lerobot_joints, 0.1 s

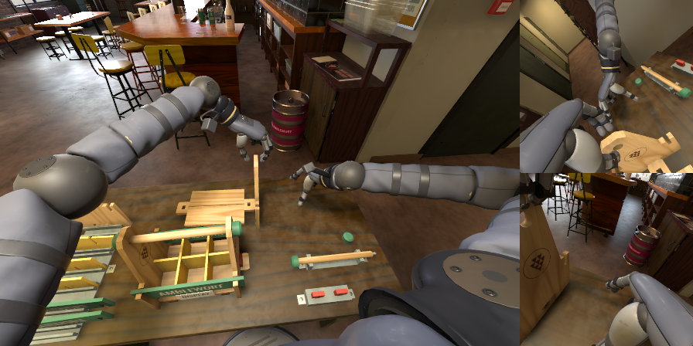R joints 53 82 -78 123 36 -41 90, 479 -309 133, 12 36 -92, 95 -31 0, 96, tips 15 -12 123, 24 105 125, 7 106 126, -10 41 66, -21 39 59. L joints 89 -7 -84 47 119 -72 -60, 542 -177 273, -1 -4 -100, 34 94 -4, 30, tips 15 -24 125, 23 -69 125, 6 -70 126, -10 -40 66, -21 -39 59. Torso joints 765. Base. Camera 126 -30 658, 65 -26 -72, -37 -93 0
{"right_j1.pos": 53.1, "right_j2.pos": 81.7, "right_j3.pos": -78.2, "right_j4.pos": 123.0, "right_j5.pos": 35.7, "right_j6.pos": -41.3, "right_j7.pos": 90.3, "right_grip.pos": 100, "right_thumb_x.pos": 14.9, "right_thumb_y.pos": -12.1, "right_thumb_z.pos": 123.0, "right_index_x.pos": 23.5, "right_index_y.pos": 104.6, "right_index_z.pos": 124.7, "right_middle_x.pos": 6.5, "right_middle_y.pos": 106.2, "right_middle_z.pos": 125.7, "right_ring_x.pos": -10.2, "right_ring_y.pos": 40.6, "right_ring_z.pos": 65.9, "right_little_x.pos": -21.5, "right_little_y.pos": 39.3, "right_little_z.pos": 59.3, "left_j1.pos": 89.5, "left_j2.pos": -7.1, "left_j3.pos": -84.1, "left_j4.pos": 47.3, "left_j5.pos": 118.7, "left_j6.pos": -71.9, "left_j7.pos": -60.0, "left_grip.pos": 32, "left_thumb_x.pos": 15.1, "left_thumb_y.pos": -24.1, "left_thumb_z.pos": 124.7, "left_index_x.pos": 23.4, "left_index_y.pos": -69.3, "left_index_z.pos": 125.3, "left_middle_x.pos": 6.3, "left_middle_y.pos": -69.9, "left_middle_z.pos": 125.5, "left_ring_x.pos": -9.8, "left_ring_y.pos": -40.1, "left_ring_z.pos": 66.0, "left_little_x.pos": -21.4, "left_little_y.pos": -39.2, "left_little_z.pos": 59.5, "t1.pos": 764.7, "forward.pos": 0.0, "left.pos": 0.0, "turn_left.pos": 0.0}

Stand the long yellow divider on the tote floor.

{"right_j1.pos": 53.2, "right_j2.pos": 81.5, "right_j3.pos": -78.2, "right_j4.pos": 123.1, "right_j5.pos": 35.6, "right_j6.pos": -41.8, "right_j7.pos": 90.4, "right_grip.pos": 100, "right_thumb_x.pos": 14.9, "right_thumb_y.pos": -12.0, "right_thumb_z.pos": 123.6, "right_index_x.pos": 23.6, "right_index_y.pos": 106.2, "right_index_z.pos": 124.5, "right_middle_x.pos": 6.5, "right_middle_y.pos": 106.4, "right_middle_z.pos": 125.7, "right_ring_x.pos": -10.2, "right_ring_y.pos": 40.6, "right_ring_z.pos": 65.9, "right_little_x.pos": -21.2, "right_little_y.pos": 39.4, "right_little_z.pos": 59.4, "left_j1.pos": 91.0, "left_j2.pos": -1.5, "left_j3.pos": -83.4, "left_j4.pos": 54.7, "left_j5.pos": 117.7, "left_j6.pos": -70.4, "left_j7.pos": -53.7, "left_grip.pos": 27, "left_thumb_x.pos": 15.1, "left_thumb_y.pos": -26.1, "left_thumb_z.pos": 124.7, "left_index_x.pos": 24.4, "left_index_y.pos": -69.3, "left_index_z.pos": 125.3, "left_middle_x.pos": 6.3, "left_middle_y.pos": -68.9, "left_middle_z.pos": 125.5, "left_ring_x.pos": -9.8, "left_ring_y.pos": -40.2, "left_ring_z.pos": 65.1, "left_little_x.pos": -21.3, "left_little_y.pos": -39.2, "left_little_z.pos": 59.6, "t1.pos": 764.7, "forward.pos": 0.0, "left.pos": 0.0, "turn_left.pos": 0.0}
